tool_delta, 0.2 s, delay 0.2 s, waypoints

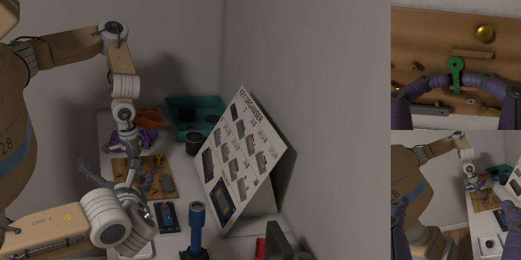R -146 584 983, -24 7 97, 92 33 20, 126, tips 0 -74 146, 0 74 147. L -150 883 1450, 17 99 2, -33 3 94, 16, tips 0 16 131, 0 -16 131. Base. Camera 1716, 1 44 90, 100 -3 0

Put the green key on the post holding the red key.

R500500500 L500500500500500500497t500497500i500503500 B501500500
